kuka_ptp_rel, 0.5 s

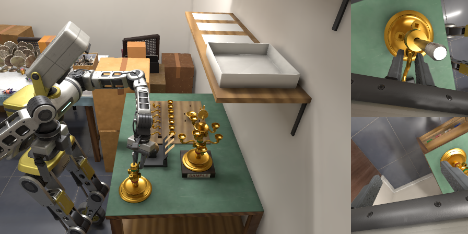R joints 155 73 -114 118 -54 115 -131, 280 -319 348, 0 0 -100, 0 100 0, 110. L joints 98 10 -101 80 -72 69 -37, 449 -62 129, -7 -26 -96, -97 24 0, 22. Torso joints 428. Base. Camera 735 -818 966, -14 80 -58, 98 21 5

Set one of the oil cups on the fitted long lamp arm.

R: PTP_REL {A1 0.01, A2 -0.04, A3 0.02, A4 0.02, A5 0.04, A6 -0.02, A7 0.06}
L: PTP_REL {A1 2.71, A2 2.79, A3 1.90, A4 1.72, A5 1.93, A6 2.99, A7 -0.55}
